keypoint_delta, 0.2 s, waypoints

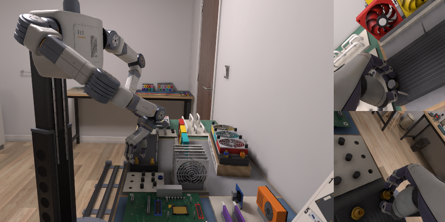R -116 450 1000, 0 100 0, -80 0 -60, 26, tips 15 26 124, 24 67 125, 7 67 125, -10 40 66, -21 39 59. L -112 450 1392, 0 100 0, -100 0 -4, 25, tips 15 -26 124, 24 -67 125, 6 -67 126, -10 -41 66, -21 -39 60. Base. Camera 1299, 1 22 97, 100 -3 0

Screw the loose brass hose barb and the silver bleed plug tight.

R500500500493500495507500505t500505500i500497501m500494500r500500500l500500500 L500500500509500500491500499t500495500i500504500m500506500l500500500 B500500500
